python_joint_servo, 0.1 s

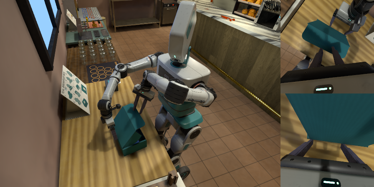R joints 87 4 -102 56 -81 82 -127, 530 -27 76, -10 0 -99, 3 100 0, 122. L joints 122 13 -103 122 -83 74 -39, 354 8 233, 30 0 -95, 54 -82 17, 39. Torso joints 368. Base. Camera 681 703 1008, -34 -69 -64, -90 44 0
right.servo_j([1.516, 0.078, -1.773, 0.984, -1.419, 1.435, -2.216])
right.gripper.move(0.122)
left.servo_j([2.137, 0.225, -1.804, 2.124, -1.440, 1.292, -0.683])
left.gripper.move(0.039)
torso.move(0.368)
base.move(0.000, 0.000, 0.000)

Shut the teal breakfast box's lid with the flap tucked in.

right.servo_j([1.515, 0.076, -1.771, 0.986, -1.409, 1.446, -2.218])
left.servo_j([2.091, 0.215, -1.859, 2.123, -1.517, 1.248, -0.671])
left.gripper.move(0.038)
torso.move(0.367)
